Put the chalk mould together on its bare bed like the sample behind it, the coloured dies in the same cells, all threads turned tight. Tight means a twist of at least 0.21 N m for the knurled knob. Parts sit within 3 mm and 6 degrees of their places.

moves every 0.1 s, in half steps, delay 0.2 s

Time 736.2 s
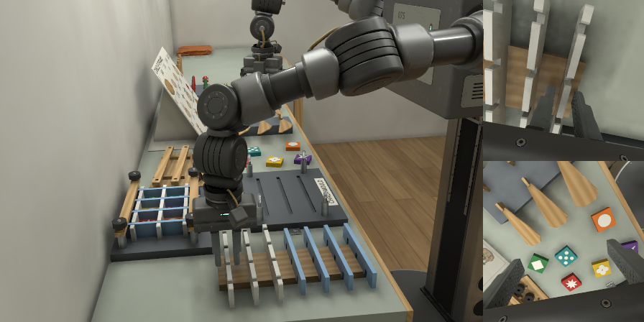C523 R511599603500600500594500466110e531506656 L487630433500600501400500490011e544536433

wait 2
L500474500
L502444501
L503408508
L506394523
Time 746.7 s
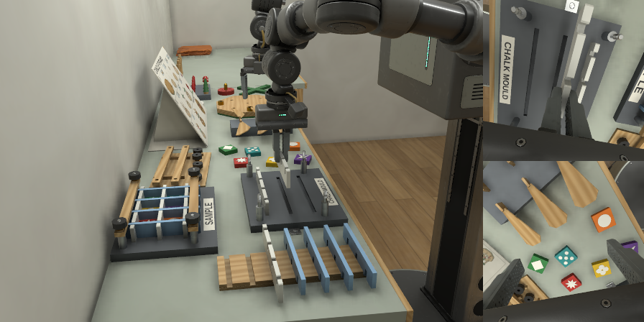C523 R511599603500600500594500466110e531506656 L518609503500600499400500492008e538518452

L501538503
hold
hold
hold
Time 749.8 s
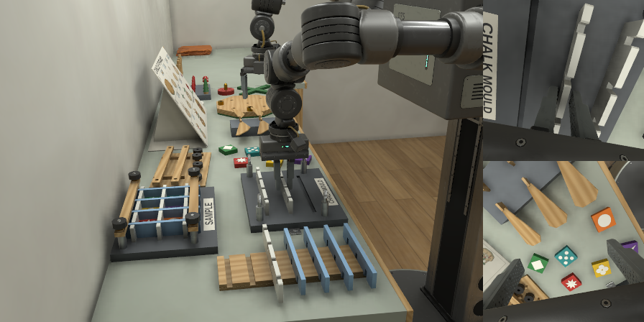C523 R511599603500600500594500466110e531506656 L519628506500600499400500492018e535531455

L492454454
L486466411500500500507
L481482379
L480490368e545488404
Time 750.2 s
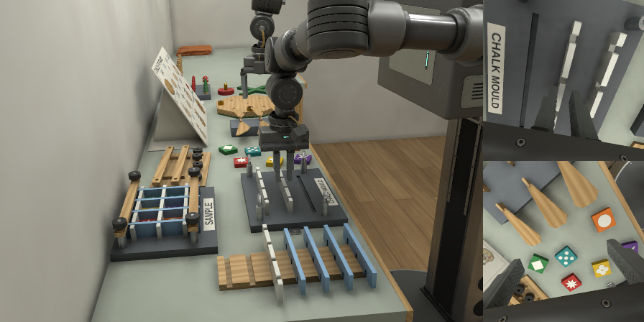C523 R511599604500600500594500466110e531506656 L518620498499600500400499492018e539525447

L478496367e549488410
L480496368500498500500e549492419
L478496369e550492426
L478496367
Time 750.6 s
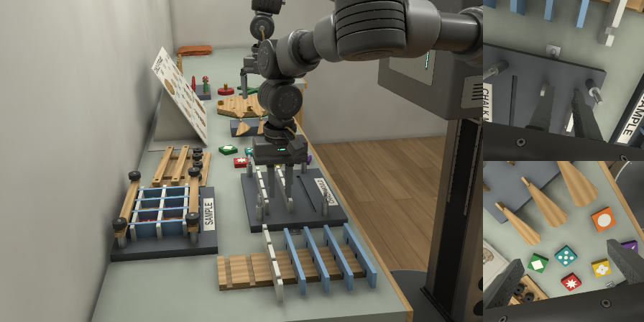C523 R511599603500600500594500466110e531506656 L513618472500600500400500492025e548523429

L480496368
L480494372
L483496394
L488498420
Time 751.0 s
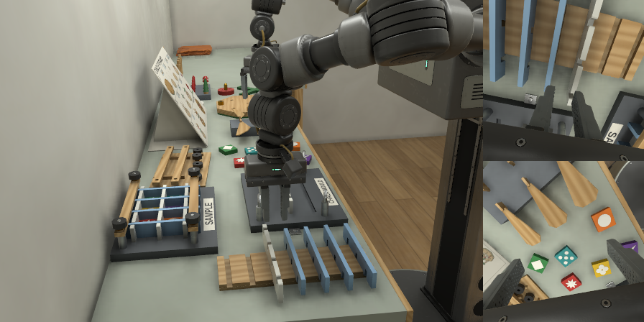C523 R511599603500600500594500466110e531506656 L509618446500600500400500491025e557523417

L493498459
hold
L500500500
hold
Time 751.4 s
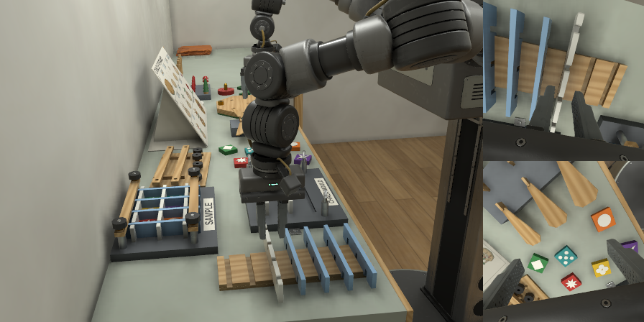C523 R511599603500600500594500466110e531506656 L508617435500600500400500491025e560523414

hold
L500510500
L500526500501500498500
L500540500
L499544502e490518506
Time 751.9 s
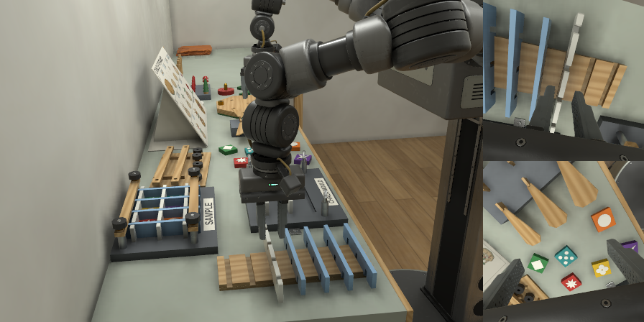C523 R511599603500600500594500466110e531506656 L508619435500600500400500491025e559525414

L500542500e490520506
L500538500
L500530500
hold
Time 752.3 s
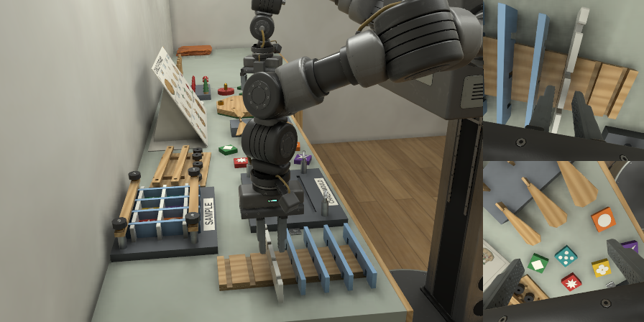C523 R511599603500600500594500466110e531506656 L508627435501600500400501491025e558529415

hold
L502498501500500500476
hold
hold
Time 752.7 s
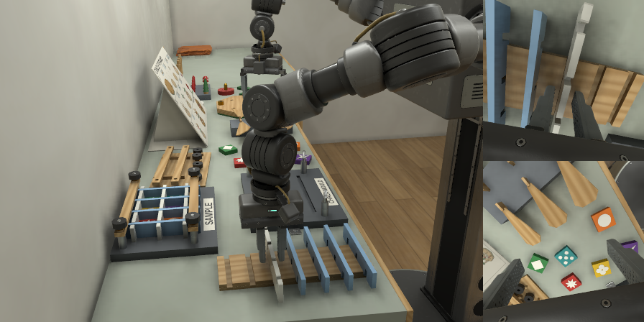C523 R511599603500600500594500466110e531506656 L507630435500600500400500491025e557531415

hold
hold
hold
R481514493500484500460 L500476500
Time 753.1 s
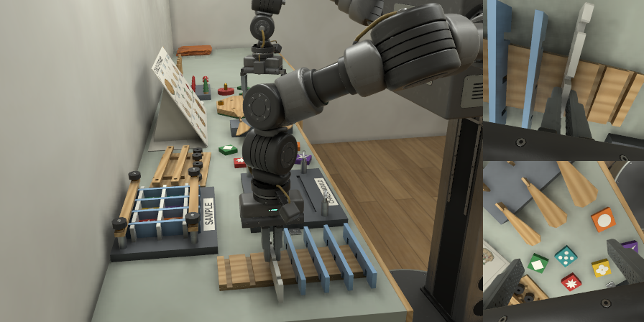C523 R511599603500600500594500466110e531506656 L508630435501600500400501491008e557530415

R458532482500464500460 L502448505
R432554471500442500460 L508424529
R416566463500428500460 L518422558
R406574460500420500465e449540422 L531444591e493460519
R404574460500420500500e452548421 L541472616e481476531
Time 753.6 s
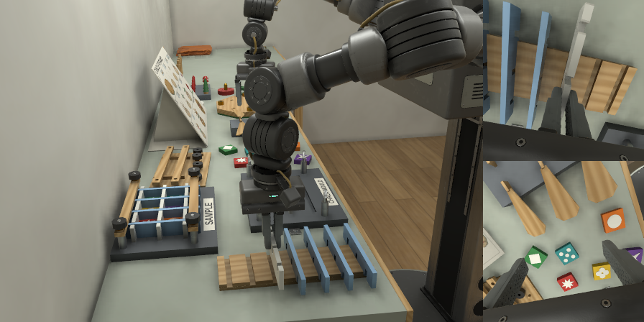C523 R502606599500600500600500493084e524512648 L509619438500600500400500491008e559523415

R420562467499434502500e464552438 L544494628e467492540
R442546474499452502500 L545498631e460498549
R469522487499474502500 L545500631e455498560
R489506495 L546498629e453498568
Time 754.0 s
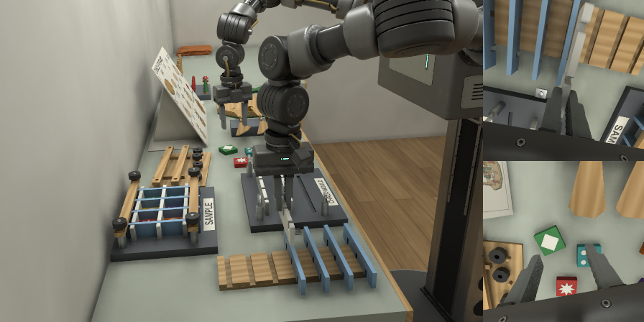C523 R485620592501600500591499541057e516521635 L516614461500600500400500491008e554520422

R500500500499498502500 L546498629e451498581
L546500629500502500500
L544502624
L539506615
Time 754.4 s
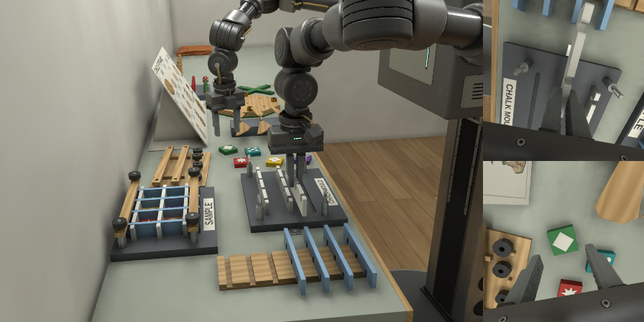C523 R482621591500600500588500548057e515522633 L525614487500600500400500491008e544519438

L528522583
L516534544
L506528514
L501512503502500501500
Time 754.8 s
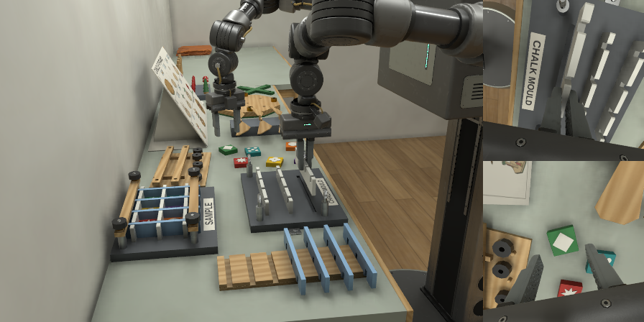C523 R482622591500600500588500548057e515522633 L532617507500600499400500492008e537523453

hold
hold
hold
L501518498
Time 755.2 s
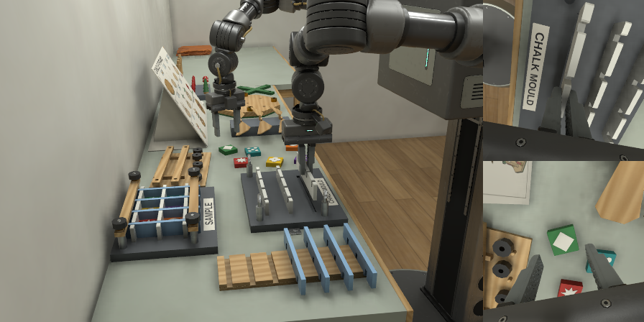C523 R482621591500600500588500548057e515522633 L533619508500600500400500492008e537525453

L501536498
L500540500
L499530502
L500522500
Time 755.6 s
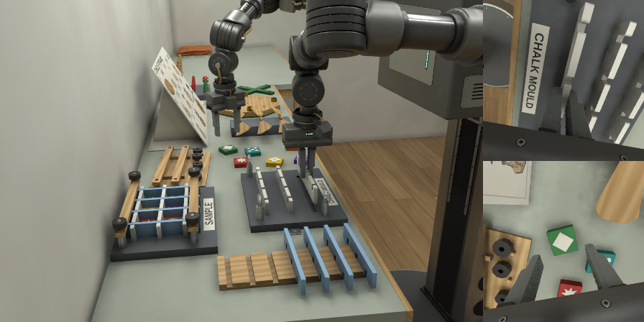C523 R482621591500600500588500548057e515522633 L533624508500600500400500492008e536529453

L500518500
L500512500e498500504
L500508500e497498510
hold
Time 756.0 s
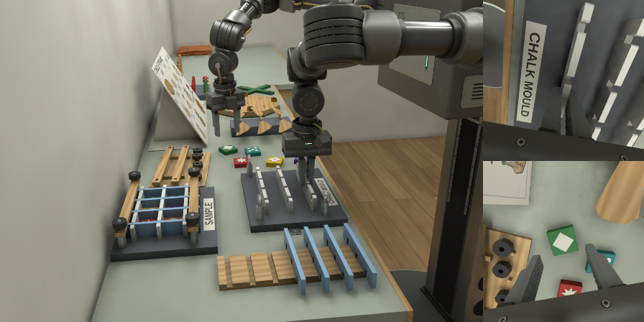C523 R483621591500600500588500548057e515522633 L533628508500600501400500492008e536531453

hold
hold
L501500498500500500500
hold
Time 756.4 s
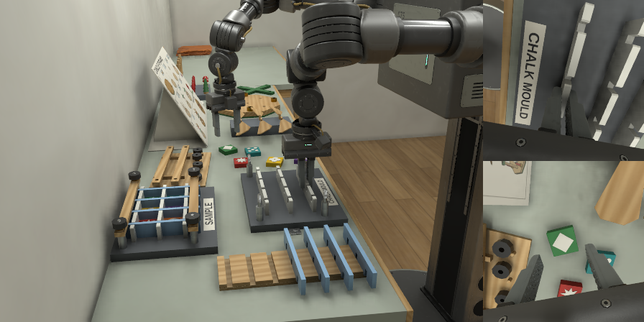C523 R482622591500600500588500548057e515522633 L533628508500600499400500492008e536531455

hold
hold
L500500500500500500510
hold
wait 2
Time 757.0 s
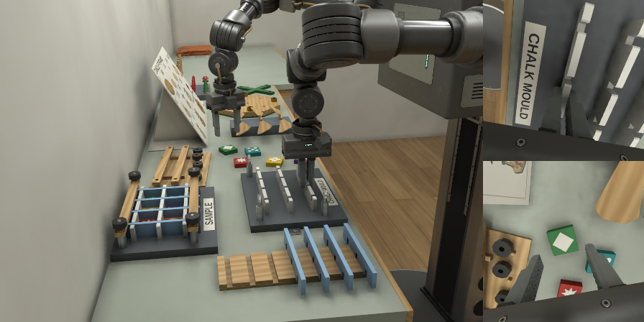C523 R482621591500600500588500548057e515522633 L533628508500600499400500492008e536531455

hold
hold
L500490500
L500468500502500501500
L498452486
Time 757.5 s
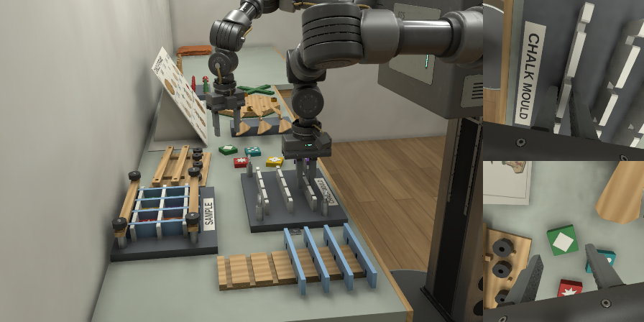C523 R482621591500600500588500548057e515522633 L533628508500600499400500492018e536531454

L492454449
L486468411
L480484386
L479494376501500498507e551486400
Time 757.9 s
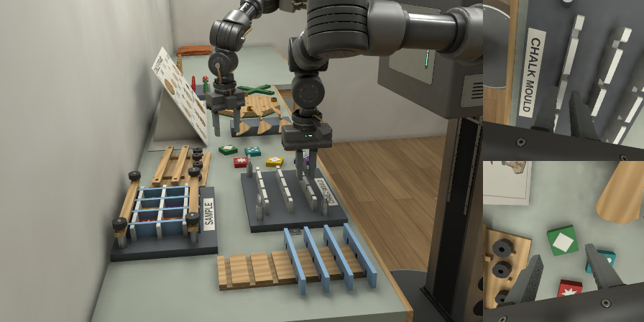C523 R482622591500600500588500548057e515522633 L531620502500600500400500492018e540524445

L478498373
L478496378
L479496376
L480496377
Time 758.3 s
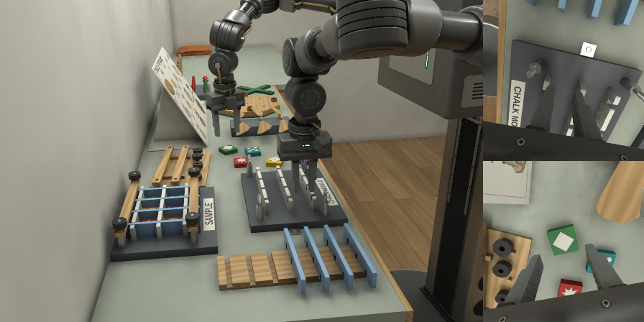C523 R482621591500600500588500548057e515522633 L527619477501600501400501492025e551523425

L479496376499498502500
L478496378e552494448
L479496380
L479494387
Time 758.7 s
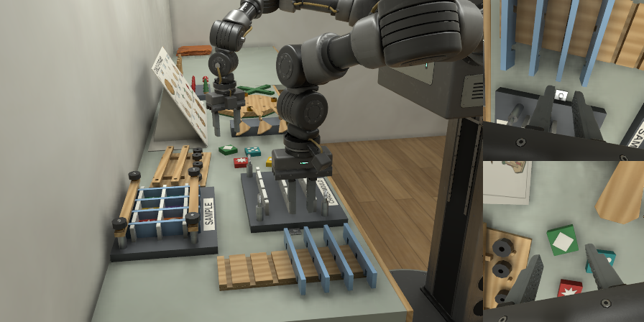C523 R482621591500600500588500548057e515522633 L523618453500600501400500491025e562523411

L485496408
L489498432
L494500466
hold
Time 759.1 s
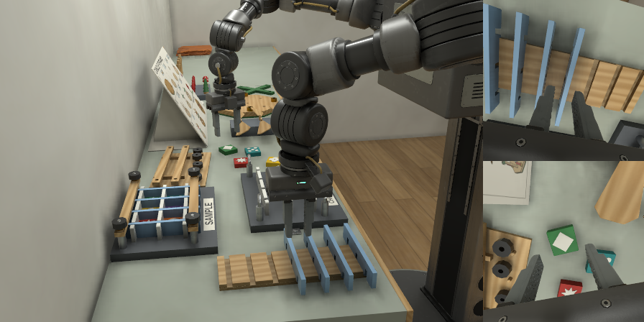C523 R482621591500600500588500548057e515522633 L519617432500600501400500491025e569523405

hold
hold
hold
L499518502
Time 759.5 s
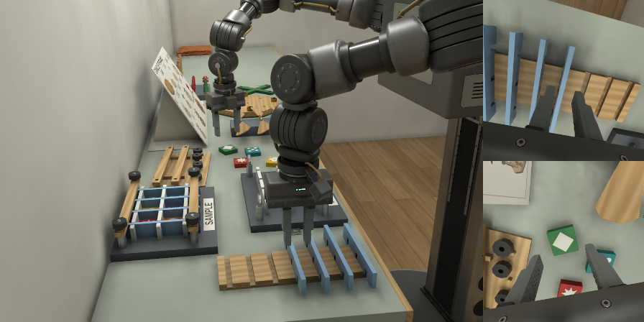C523 R482621591500600500588500548057e515522633 L519617429500600500400500491025e569523405

L499538502498500499500
L502550501
L500550500
L500544500
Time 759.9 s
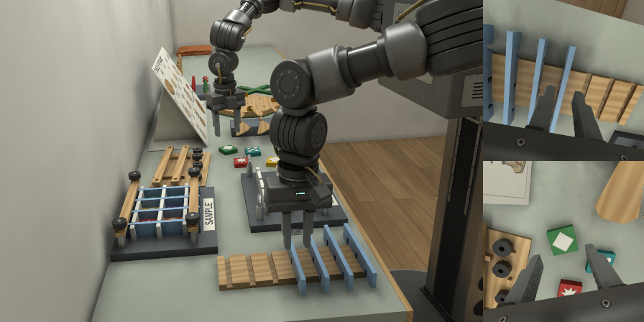C523 R482621591500600500588500548057e515522633 L519622429500600500400500491025e568527406

L500538500
L502524501
hold
hold
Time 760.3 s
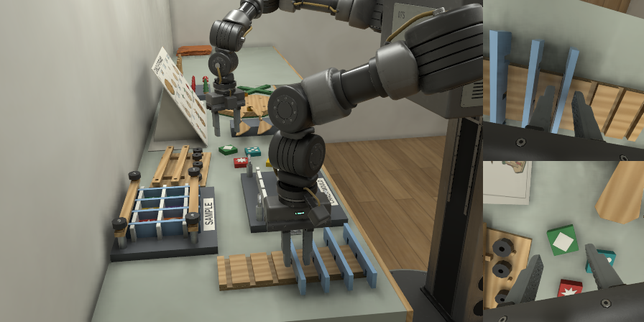C523 R482621591500600500588500548057e515522633 L519630429500600499400500491025e566531406

L500498500500500500476
hold
hold
hold
hold
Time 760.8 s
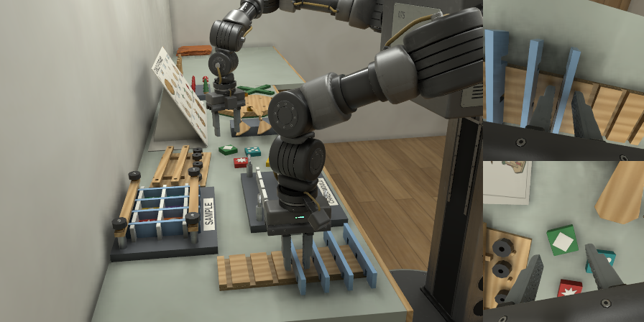C523 R482621591500600500588500548057e515522633 L519631429500600499400500491011e566531406

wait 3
L500476500e505476498
L502446501
L499408511
L499390524500504500500
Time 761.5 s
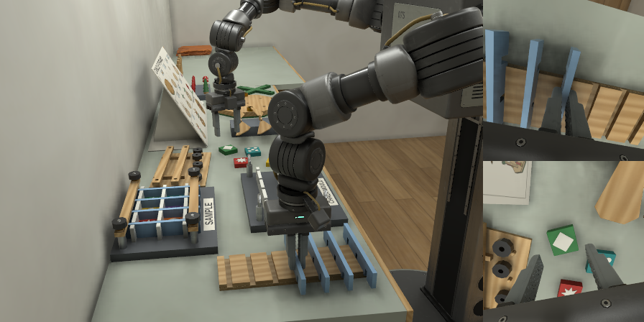C523 R482622591500600500588500548057e515522633 L519628429500600500400500491007e567528406

L493402564500528500500
L492436603501552498500
L488470632501566498500e441468567
L489488641500568500500e435472577
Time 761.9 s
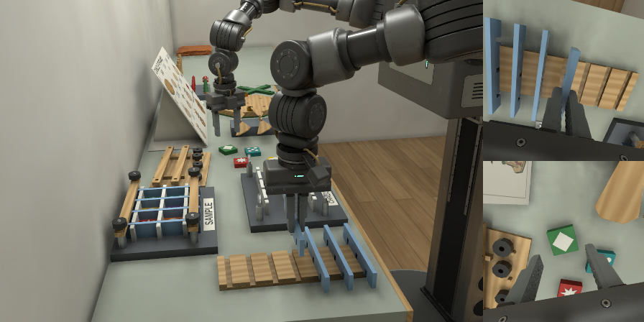C523 R483621591500600500588500548057e515522633 L518609437500600500400500502007e565517410

L489498641500568500500
L490500642500568500500
L489500644502566501500
L489500644502566501500
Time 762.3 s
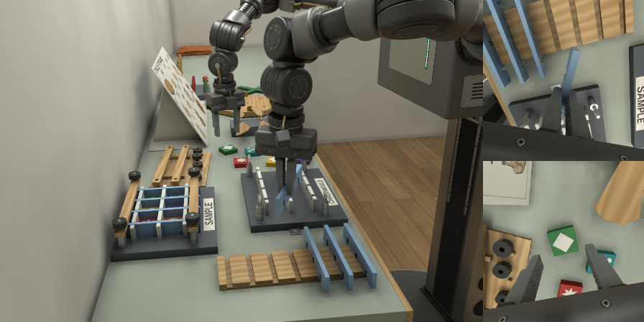C523 R482622591500600500588500548057e515522633 L516607465500600499412501547007e552513427

L489500641500566500500e447490612
L488500643500566500500e454488622
L489498641500566500500e462490628
L489502640502564501500e471498622
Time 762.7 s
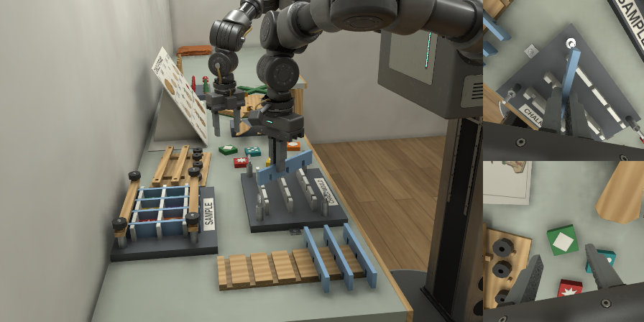C523 R482621591500600500588500548057e515522633 L514607494500600499443501582007e541511450

L491516627502562501500
L493536606502552501500
L495550564500532500500
L497556530
